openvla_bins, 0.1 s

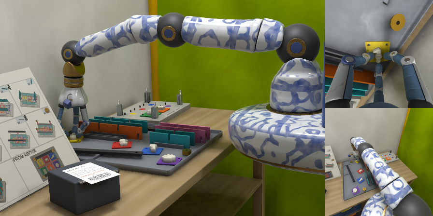R -278 76 1690, -5 97 26, -84 -18 51, 25, tips 0 -21 146, 18 10 146, -17 10 146. Base. Camera 1286, -4 -97 -24

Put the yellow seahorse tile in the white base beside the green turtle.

128 129 128 128 128 128 53 128 128 128 128 128 128 128 128 128 128 128 128
